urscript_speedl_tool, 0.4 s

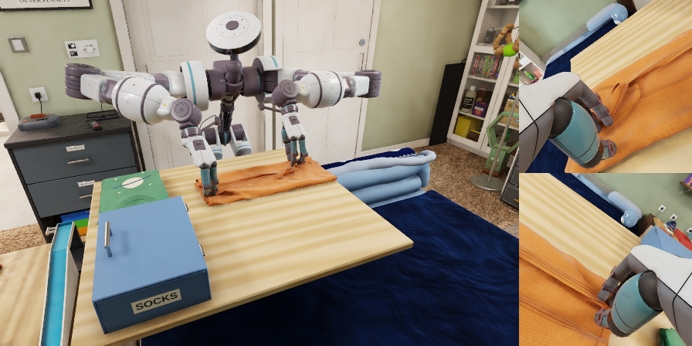R -176 516 895, 2 100 -5, 37 -5 -93, 16, tips 22 40 153, 30 77 155, 5 76 155. L 113 510 1090, 1 100 -4, -36 5 93, 25, tips 21 -35 153, 31 -80 156, 4 -79 155. Base. Camera 1407, -1 46 89, 100 2 0

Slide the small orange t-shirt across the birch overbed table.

speedl(in_tool([0.000, -0.015, -0.003, 0.09, -0.01, 0.00]), a=5) # right
rq_move(168) # right
set_thumb([0.002, -0.003, 0.000]) # right
set_index([0.000, 0.009, -0.002]) # right
set_middle([0.000, 0.006, -0.005]) # right
speedl(in_tool([-0.001, 0.013, -0.004, -0.09, 0.00, 0.00]), a=5) # left
rq_move(165) # left
set_thumb([0.000, -0.003, 0.000]) # left
set_index([-0.003, -0.008, -0.002]) # left
set_middle([0.002, -0.013, 0.000]) # left
set_base([0.000, 0.000, 0.000])
